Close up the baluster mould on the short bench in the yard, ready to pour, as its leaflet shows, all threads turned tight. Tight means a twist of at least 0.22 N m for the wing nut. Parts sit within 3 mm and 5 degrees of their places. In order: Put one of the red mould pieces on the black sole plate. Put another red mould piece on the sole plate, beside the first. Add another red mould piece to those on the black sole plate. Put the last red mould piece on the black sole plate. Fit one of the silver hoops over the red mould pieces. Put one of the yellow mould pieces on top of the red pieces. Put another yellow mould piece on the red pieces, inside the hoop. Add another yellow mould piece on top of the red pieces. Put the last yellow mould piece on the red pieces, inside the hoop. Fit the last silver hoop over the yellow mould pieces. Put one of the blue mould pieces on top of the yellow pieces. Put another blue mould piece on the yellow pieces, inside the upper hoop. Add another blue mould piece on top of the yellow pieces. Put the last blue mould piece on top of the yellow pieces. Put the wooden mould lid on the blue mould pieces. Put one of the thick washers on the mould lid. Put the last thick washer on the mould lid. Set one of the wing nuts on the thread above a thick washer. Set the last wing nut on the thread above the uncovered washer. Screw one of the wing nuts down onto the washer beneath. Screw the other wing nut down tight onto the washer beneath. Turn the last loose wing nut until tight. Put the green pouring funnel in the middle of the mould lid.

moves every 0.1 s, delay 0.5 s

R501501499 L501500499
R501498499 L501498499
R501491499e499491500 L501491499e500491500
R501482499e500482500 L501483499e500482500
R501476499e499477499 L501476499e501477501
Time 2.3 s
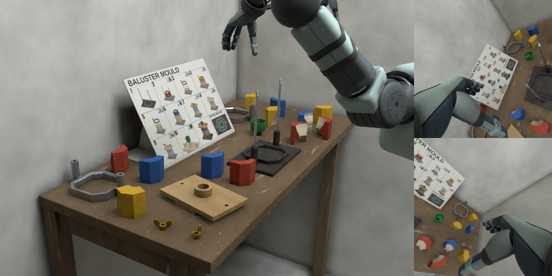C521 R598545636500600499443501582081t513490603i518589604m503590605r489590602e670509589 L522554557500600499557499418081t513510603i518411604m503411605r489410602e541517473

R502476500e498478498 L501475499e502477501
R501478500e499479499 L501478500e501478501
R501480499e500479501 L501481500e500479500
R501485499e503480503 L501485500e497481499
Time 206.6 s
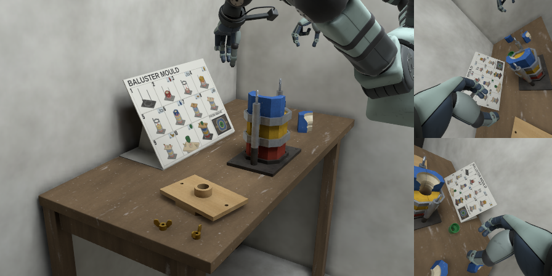C521 R585564647500600500402500520041t513512604i520566605m505566605r492534555e671529649 L513558539500600502527502404040t513487605i520434606m506434606r492466555e547512452

L501505499
L501501500500500500500
hold
hold
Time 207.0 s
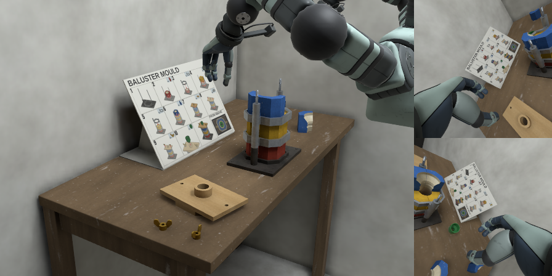C521 R585564647500600500402500520041t513512604i520566605m505566605r492534555e671529649 L506567523500600501559501420040t513487605i520434606m506434606r492466555e546526443

R500502498500499499500
R497506496499496498500
R492512494498491497500
R488519492497486495500e487493501
R485525490496482494500e483491501
R483531489496478494500e479490500 L501501499
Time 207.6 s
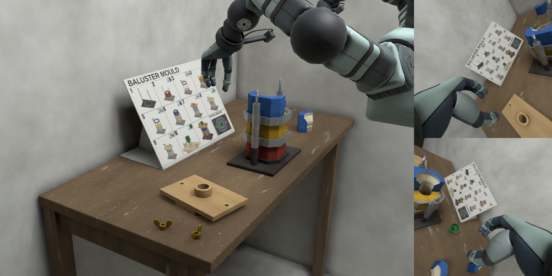C521 R585564647500600500402500520041t513512604i520566605m505566605r492534555e671529649 L506570523500600500562500422040t513487605i520434606m506434606r492466555e546527443

R483537489496475494500e475490500
R485541492496472495500e471491500
R489545496496470497500e468492499
R493548501497468499500e466494498
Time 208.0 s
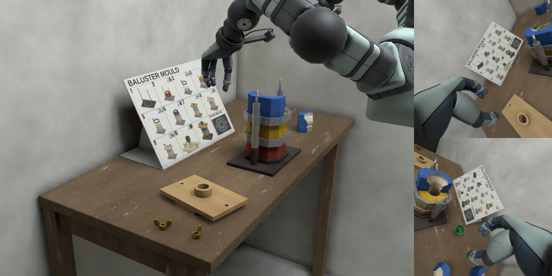C521 R582569644505600498400505508041t513512604i520566605m505566605r492534555e668527649 L506570523500600500562500422040t513487605i520434606m506434606r492466555e546527443

R498549506498466501500e464496497
R504548510499464503500e462497495
R510545515500463505500e462499494
R516540519501462506500e462502493
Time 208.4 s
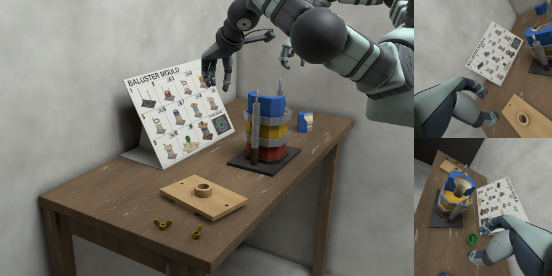C521 R575583640515599496405513471041t513512604i520566605m505566605r492534555e657523649 L506570523500600500562500422040t513487605i520434606m506434606r492466555e546527443

R520534522501460506500e462505491
R522527523501459505500e463507490
R523519523500459504500e466507489
R523511521499460503500e469507489
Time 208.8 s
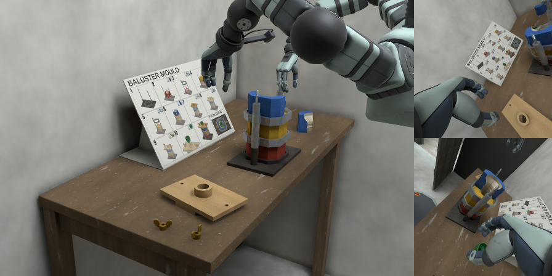C521 R573604642516599500431512428041t513512604i520566605m505566605r492534555e641521647 L506570523500600500562500422040t513487605i520434606m506434606r492466555e546527442

R522505519498461502500e471508488
R520501516497464500500
R516497513496469499500
R512496511496475499500
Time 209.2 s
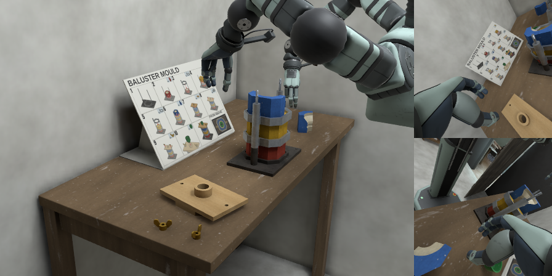C521 R581619652506600508482509402041t513512604i520566605m505566605r492534555e625522643 L506570523500600500562500421040t513487605i520434606m506434606r492466555e546528442

R510496508497481499500
R507497505498488498500
R504498502499494499500
hold
